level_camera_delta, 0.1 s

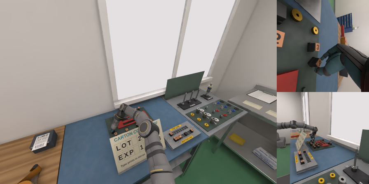R -209 695 552, -38 89 25, -40 9 -91, 16, tips 13 19 104, 13 59 105, 5 36 62. Base. Head -26 31. Camera 742, 0 52 85, 100 0 0

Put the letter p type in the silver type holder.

R500508500500500500494t500504500i500495500m500500500 B500500500
